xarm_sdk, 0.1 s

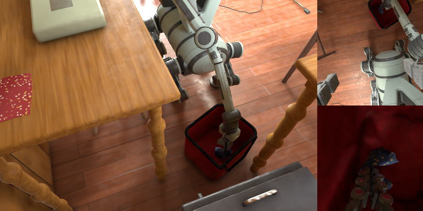R 646 -63 129, 13 5 -99, -93 -34 -14, 2. L 403 107 807, 0 0 -100, 0 -100 0, 116. Camera 1061 -516 1276, -55 16 -82, 33 94 -4
right.set_servo_cartesian([645.7, -62.7, 129.2, -172.0, 0.1, -69.7])
right.set_gripper_position(12)
left.set_servo_cartesian([403.3, 107.4, 806.6, -180.0, 0.0, 0.1])
left.set_gripper_position(850)

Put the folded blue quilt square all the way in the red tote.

right.set_servo_cartesian([634.0, -67.5, 118.7, -172.9, 0.0, -69.7])
right.set_gripper_position(0)
left.set_servo_cartesian([403.3, 107.4, 806.5, -180.0, 0.0, 0.1])
